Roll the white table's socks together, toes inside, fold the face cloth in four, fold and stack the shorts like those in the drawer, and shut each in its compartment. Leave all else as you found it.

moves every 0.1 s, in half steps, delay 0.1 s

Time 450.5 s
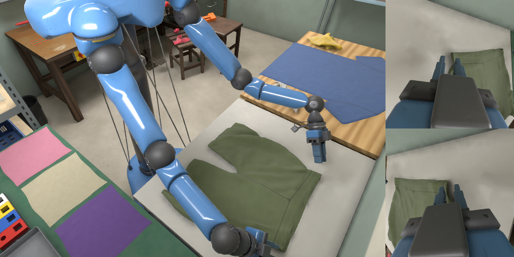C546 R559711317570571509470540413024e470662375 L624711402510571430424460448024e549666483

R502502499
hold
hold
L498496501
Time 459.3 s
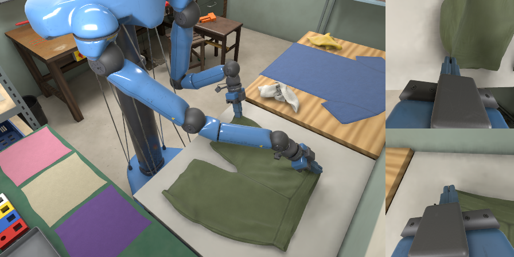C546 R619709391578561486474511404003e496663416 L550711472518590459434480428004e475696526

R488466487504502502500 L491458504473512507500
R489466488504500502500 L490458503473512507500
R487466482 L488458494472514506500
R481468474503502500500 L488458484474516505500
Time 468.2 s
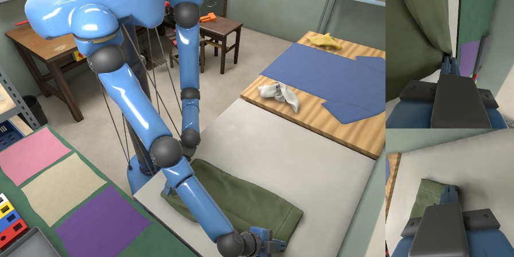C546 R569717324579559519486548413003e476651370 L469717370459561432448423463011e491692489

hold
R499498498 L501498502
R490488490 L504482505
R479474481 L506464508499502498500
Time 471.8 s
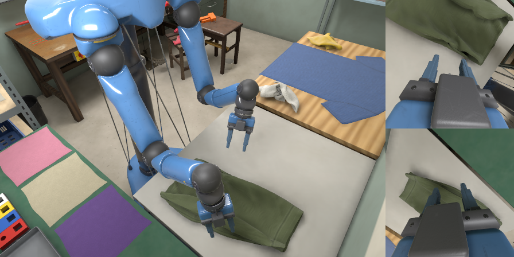C546 R517692325518597481403515484052e463678388 L538692405485588455404499528052e512688486

R498500501 L500498500
hold
hold
hold
R493508518496486498490
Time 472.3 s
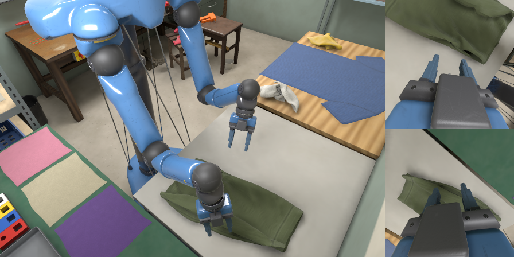C546 R516692326517597482402514486052e463678388 L539692406486588455405500530052e512688485

R484518536493474498500
R481522541490472497500
R482520540490472497500
R484522542490470497500
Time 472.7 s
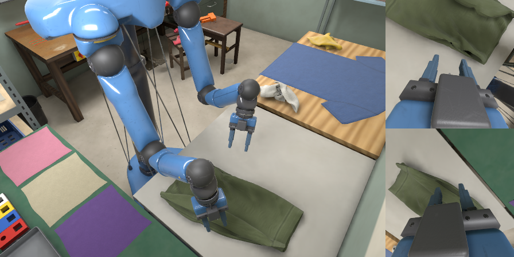C546 R514696332521596480406515470042e458683394 L539692405486588455404500530052e512688485

R484522542490470497500
R482522540490470497500
R482522543493470498500
R486528548497472500500
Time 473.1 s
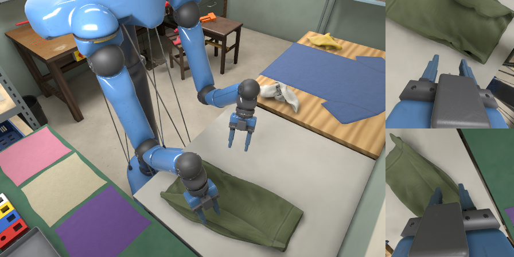C546 R510700341528594479416514448042e450690404 L539692405486588455404500530052e512688485

R491534552501470504500
R492536553502470506500
R492532550504472505500
R495518531501482502500
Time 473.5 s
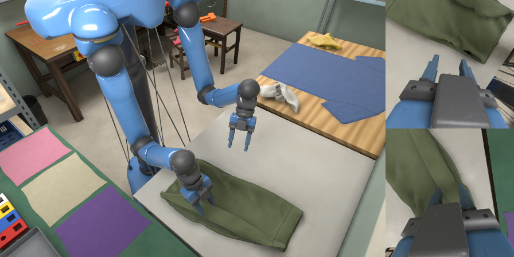C546 R507708352530594485429512430042e443693412 L539692406486588455404500530052e512688485

R497506510
hold
hold
R504510505
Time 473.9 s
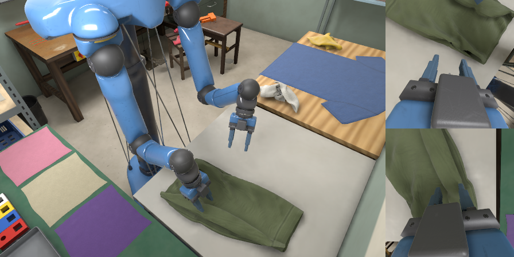C546 R506710356531594488435511425042e441694415 L539692406486588455404500530052e512688485

R505522511501500502500
R507526512
R507524512
R503522508502502499500
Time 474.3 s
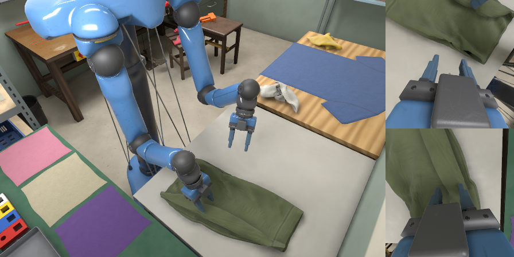C546 R507714358530595488435511425042e441695416 L539692406486588455404500530052e512688485

R500522503
R500520500500500500500
R498518501
R498512501
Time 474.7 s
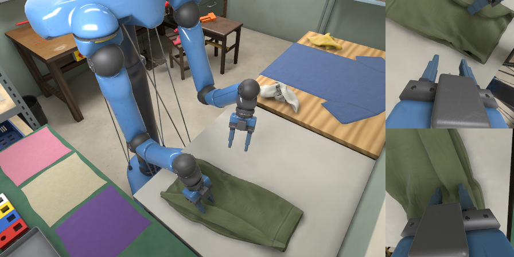C546 R508719359530595489435512425042e439695418 L539692406486588455404500530052e512688485

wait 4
R500498500500500500460
R500498500500500500460
R500500500500500500460
R500500500
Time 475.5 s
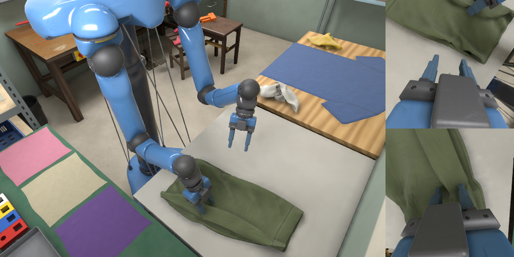C546 R508721359530595489435512425042e439695419 L539692406486588455404500530052e512688485

hold
R500498500500500500470
hold
R500500500
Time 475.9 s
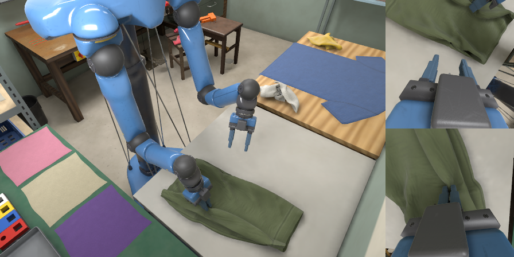C546 R508721359530595489435512425003e439695419 L539692406486588455404500530052e512688485

hold
hold
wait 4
R496486495500498497500
R490472490502496496500
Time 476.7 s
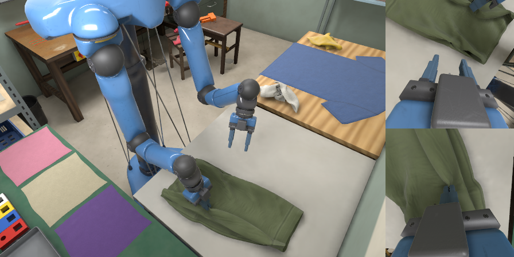C546 R508720359531595489435512425003e439695419 L539692406486588455404500530052e512688485

R489466488504496495500
R489466485505496494500
R486472481507494492500
R481480477511492492500
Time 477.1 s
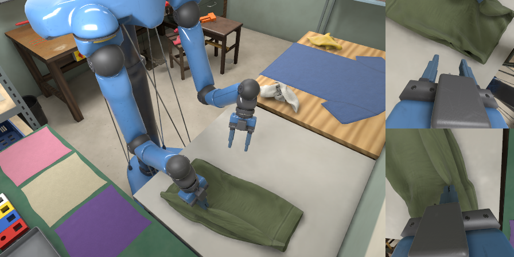C546 R505713356535593493438518423003e440695416 L539692406486588455404500530052e512688485

R478484474513490491500
R480486473513490488500
R481500474513490488500
R482514476513488491500
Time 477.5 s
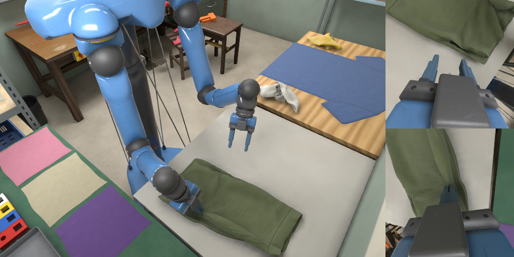C546 R501710350543590505446530421002e440693409 L539692405486588455404500530052e512688485

R481520477513488491500
R481520477512488489500
R485522483510490490500
R491522487511494492500
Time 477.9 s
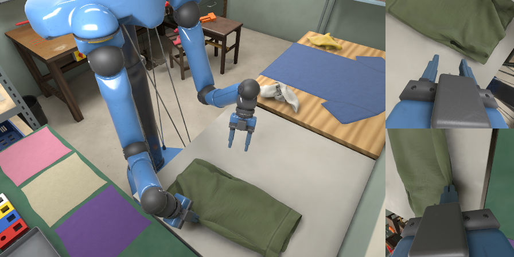C546 R497715345549585518457542420002e439692404 L539692406486588455404500530052e512688485

R492522489511496492500
R490522490510496493500
R492514493
hold
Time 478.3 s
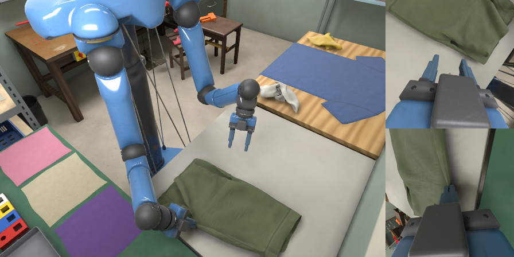C546 R495720343553581526462550422002e438691400 L539692406486588455404500530052e512688485

hold
hold
hold
hold
hold
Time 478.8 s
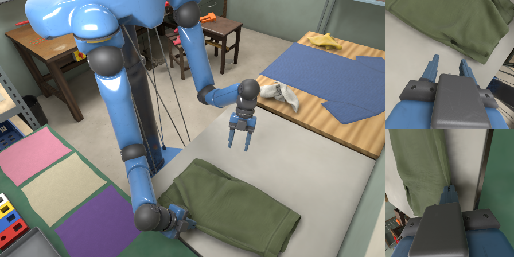C546 R495720342553581526462550422002e438691400 L539692406486588455404500530052e512688485

R499500498500500500524
hold
R498500497
R498502497
R498502497
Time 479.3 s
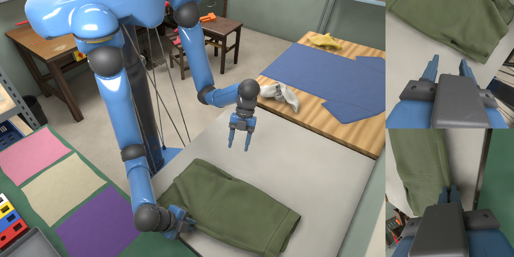C546 R495720342553581526462550422017e438691400 L539692406486588455404500530052e512688485

R496500495
R492498489
R488496484
R486494481
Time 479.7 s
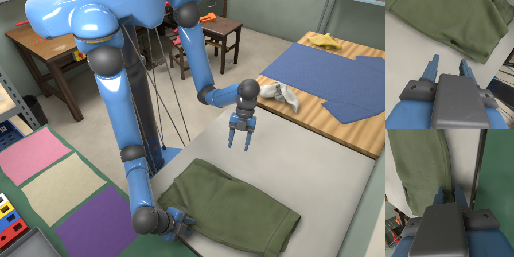C546 R493720340553581526462550422026e437690399 L539692406486588455404500530052e512688485

R484492482
R482478489498500501500
R482464496494502502500
R482458499490504503500
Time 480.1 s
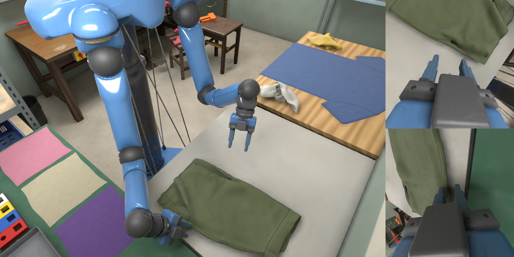C546 R490716336553581525461549422026e437689396 L539692405486588455404500530052e512688485

R483462500490504500500
R490476500494502499500
R497492500
hold
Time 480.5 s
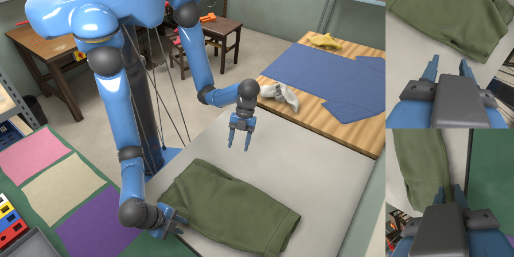C546 R487710336553583519459544420026e436690397 L539692406486588455404500530052e512688485

hold
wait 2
L500500500
R500500500
Re499490506 Le495492506
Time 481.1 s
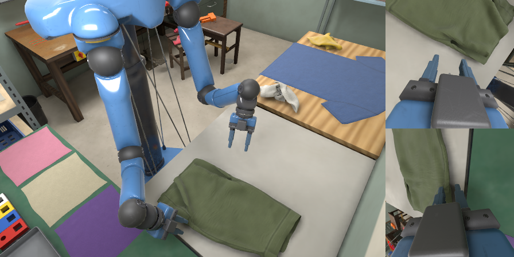C546 R487710336553583519459544420026e436690397 L539692405486588455404500530052e512688485

Re499482508 L500500500e493484510
Re499478508 Le491482514
R498502501e497476510 Le491480514
Re497472510 Le489476515
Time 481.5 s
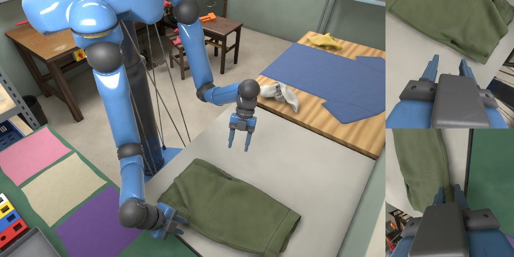C546 R487710336553583519459544420026e436687398 L539692405486588455404500530052e511685487

Re497470510 L500502500e489474515
R500502500498500501500e497468510 Le489472515
Re497466510 Le489470515
Re499464508 Le489468515
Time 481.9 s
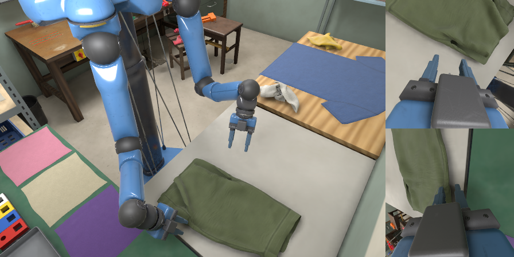C546 R487710336552583519459544420026e435680400 L539692405486588455404500530052e509679490

Re498462507 Le489468515
Re498462507 Le489466515
Re499462506 Le491466514
R500498500e498462504 L500498500e492466513
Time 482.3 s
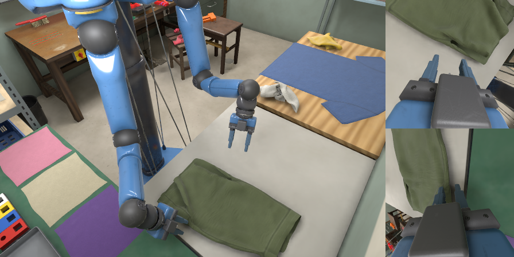C546 R487710336552583519459544420026e435672402 L539692405486588455405500530052e507672493

Re500462503 Le491466512
Re500466503 Le493470510
Re498472501 Le494476509
R500498500e500478500 Le496480505
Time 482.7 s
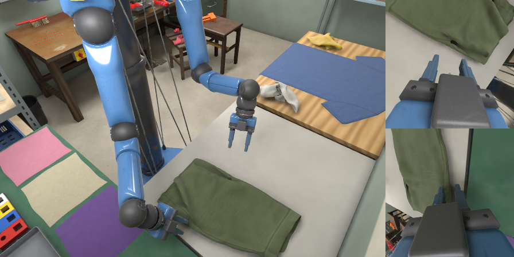C546 R487710336552583519459544420026e435663402 L539692405486588455405500530052e505664496

Re500484500 L500498500
hold
hold
hold
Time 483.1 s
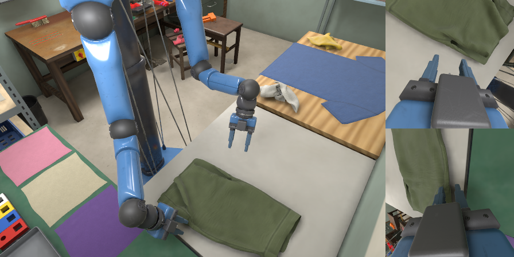C546 R487710336552583519459544420026e435660402 L539692405486588455404500530052e505661496

hold
R507496502501512504530 L497502492502502499504
R512494503503526510500 L495506484503506498500
R515492504504532512500 L496508481503508498500
R515494504503532510500 L496508481503508498500
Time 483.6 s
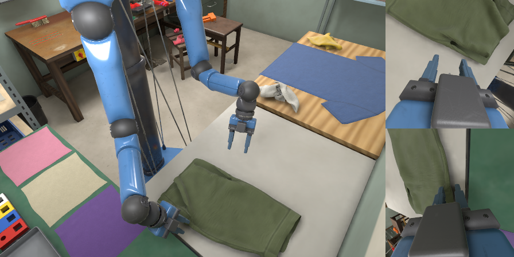C546 R488709337551585515450543425026e435661404 L538693404486589457405500532056e505661495

R515494504501530512500 L493508480504508499500
R514494505502530513500 L495506479504508499500
R512494503504530512500 L496508481502508499500
R514494505504530512500 L494508482502508499500
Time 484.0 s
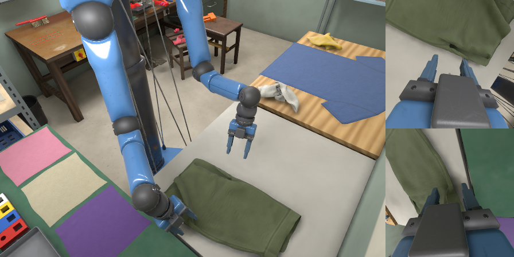C546 R492708337545589504430538440056e436662409 L537695399484590460407500538056e507659490

R514494505502530513500 L493508480503506498500
R514494505501532512500 L496508481503506498500
R514494505503532510500 L496508481503508498500
R514494505504530512500 L496508481504508499500
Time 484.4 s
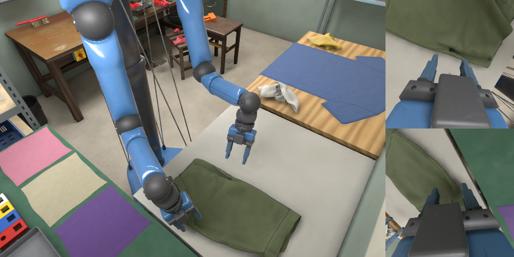C546 R495707338536593496414532460056e437662411 L536697395483591463410501543056e508657486

R514492505504530512500 L496508481504508499500
R514494505503530510500 L496508481503508498500
R511498505504530509500 L494510482502506499500
R509502506506528508500 L494512485502504499500
